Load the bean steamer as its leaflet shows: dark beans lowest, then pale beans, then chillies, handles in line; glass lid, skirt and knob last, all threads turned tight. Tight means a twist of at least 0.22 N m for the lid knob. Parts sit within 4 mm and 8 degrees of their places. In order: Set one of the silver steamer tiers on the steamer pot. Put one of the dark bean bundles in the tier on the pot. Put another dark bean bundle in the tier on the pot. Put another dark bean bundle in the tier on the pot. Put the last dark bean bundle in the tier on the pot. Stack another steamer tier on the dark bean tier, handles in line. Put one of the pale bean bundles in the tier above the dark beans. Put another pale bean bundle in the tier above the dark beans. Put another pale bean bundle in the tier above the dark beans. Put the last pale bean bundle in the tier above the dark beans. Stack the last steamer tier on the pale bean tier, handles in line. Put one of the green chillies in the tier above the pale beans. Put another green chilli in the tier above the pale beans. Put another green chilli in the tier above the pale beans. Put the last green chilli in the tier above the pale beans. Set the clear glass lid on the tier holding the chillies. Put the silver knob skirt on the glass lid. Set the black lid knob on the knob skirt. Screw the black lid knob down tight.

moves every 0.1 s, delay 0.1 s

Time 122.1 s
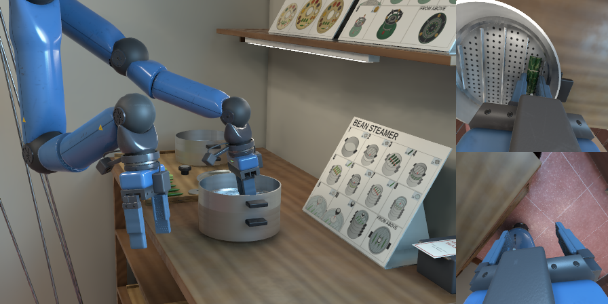C513 R466601521513598488469493405094e403573577 L514614616516599505532500405024e438527646

hold
L500500500500499500507
hold
hold
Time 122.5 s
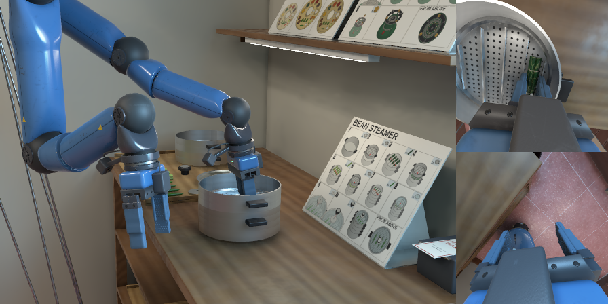C513 R466601521513598488469493405094e403573577 L514614616516599505533500406024e438526646

hold
hold
hold
L500494500
L500484500
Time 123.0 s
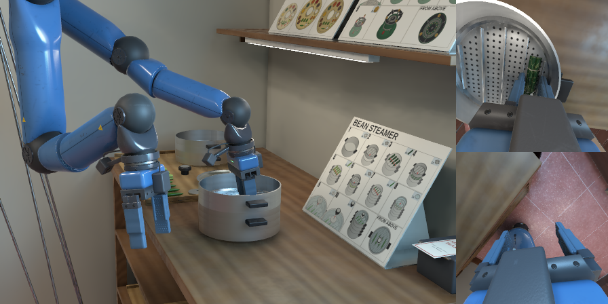C513 R466601521513598488469493405094e403573577 L514614616516599506533500406031e437528646

L499475501
L497469503
L494473511
L489482523
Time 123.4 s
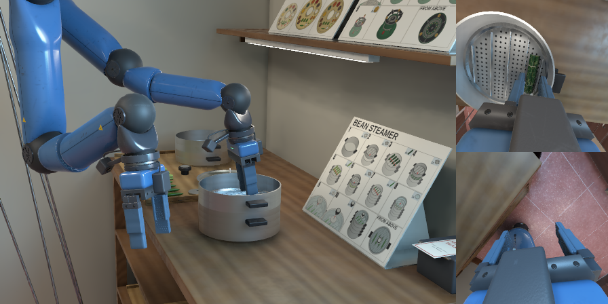C513 R466601521513598488469493405094e403573577 L514604617516598505533500406031e433535648

L483491535
L478497545
L476501549
L475503550
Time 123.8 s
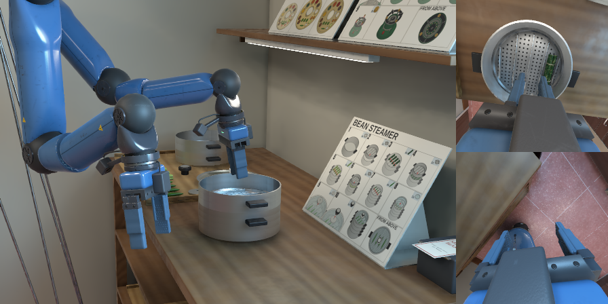C513 R466601521513598488469493405094e403573577 L505599633517598505533499406031e420553661

L475504550
L476505549
L477505549
L476505549
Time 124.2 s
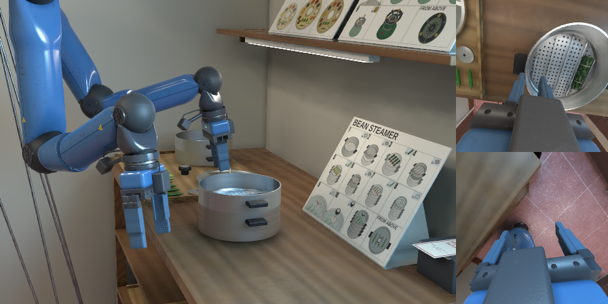C513 R466601521513598488469493405094e403573577 L496600652517598505533499406031e411560669

L476506549
L476506548
L476506548
L476506548
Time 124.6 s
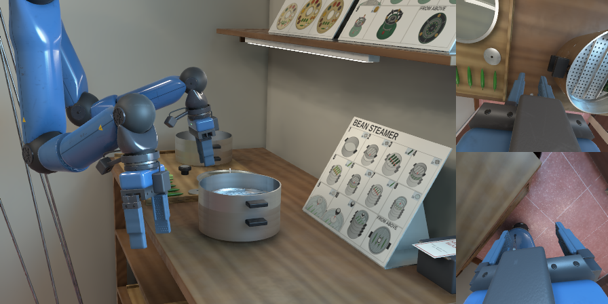C513 R466601521513598488469493405094e403573577 L485602673517598505533499406031e399567678

L476506548
L476506548
L477506548
L477506548
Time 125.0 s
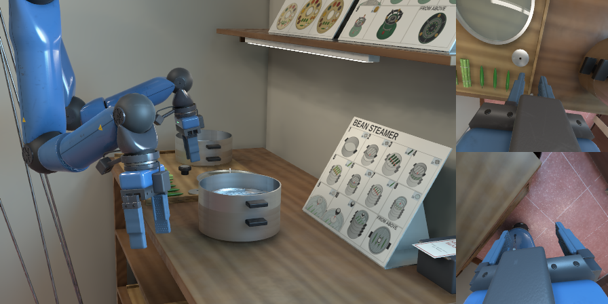C513 R466601521513598488469493405094e403573577 L474605695516599505533499406031e388570683

L476507548
L476507548
L476506548
L477506548
